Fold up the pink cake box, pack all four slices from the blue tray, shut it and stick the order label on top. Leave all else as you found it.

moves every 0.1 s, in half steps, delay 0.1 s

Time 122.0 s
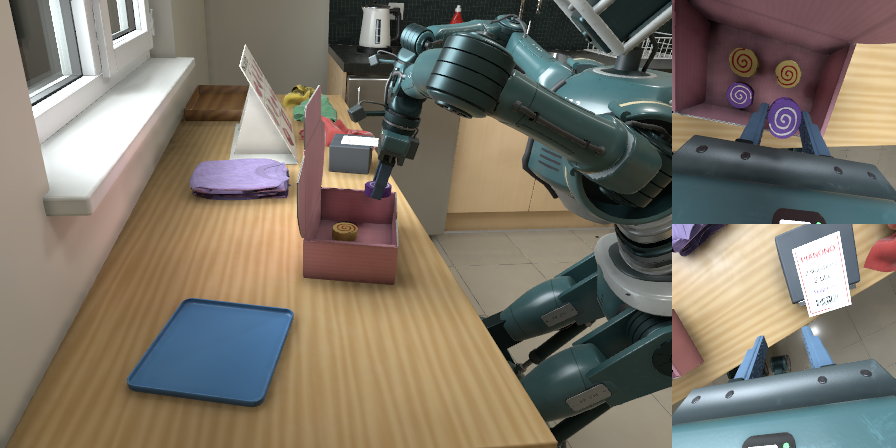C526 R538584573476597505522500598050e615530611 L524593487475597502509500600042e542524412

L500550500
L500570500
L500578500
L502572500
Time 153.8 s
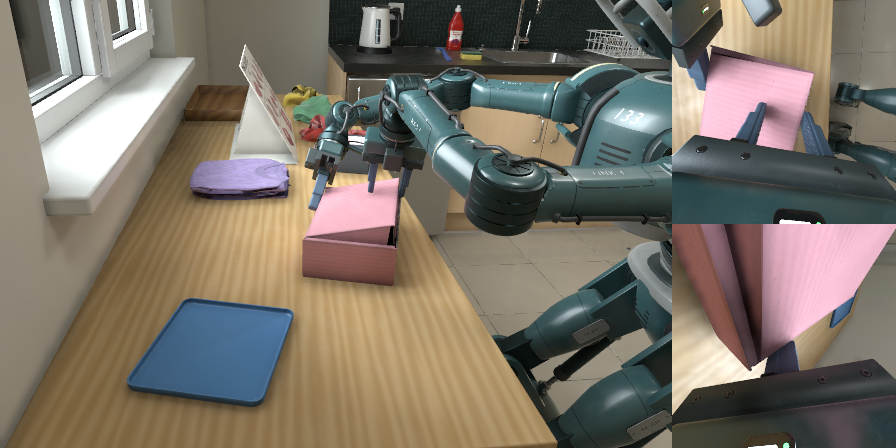C526 R495606494476568431510431428000e575558564 L530594489495595532599510488049e555557401

L502518500495500470500
L502524502497500470500
L500524502498500474500
L498522500498500482500
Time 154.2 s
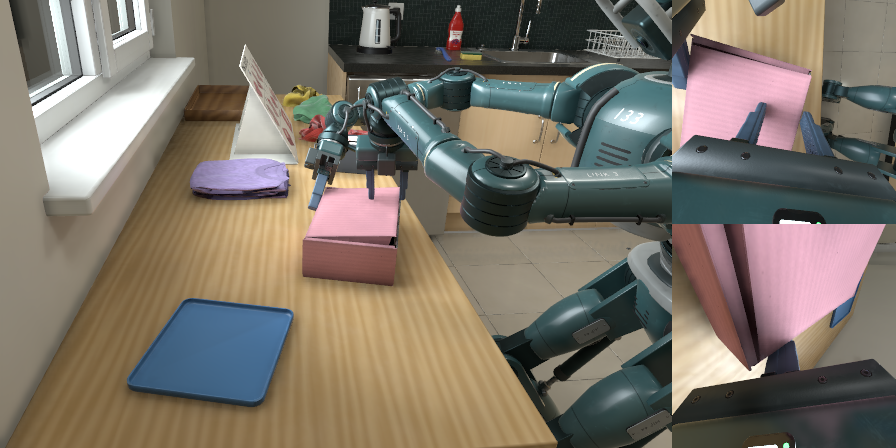C526 R495606494476568431510431428000e575557564 L530597489511595530599493487047e555559405

L498528500497500490500
L500532500
L500536500497500494500
L500536500
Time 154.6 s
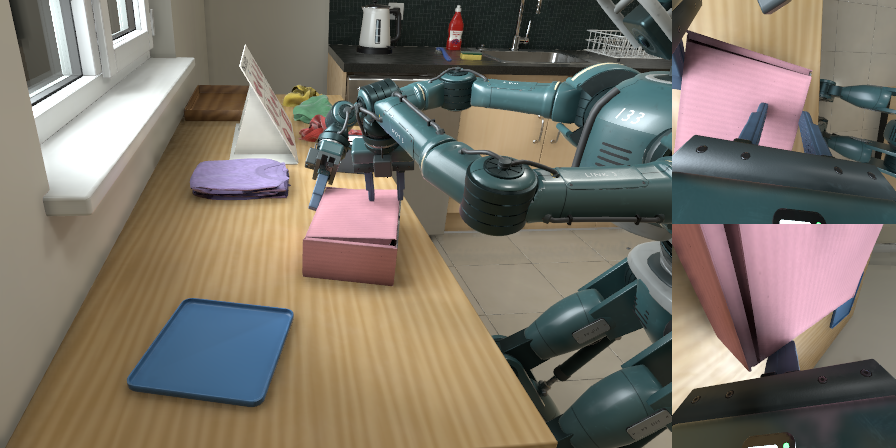C526 R495606494476569431510431428000e575558564 L530597489514594530599489487044e555560407

hold
hold
hold
R492488519502504500500 L500508500497500494532e500494502
R488470541502508500500 L500486502498500496500
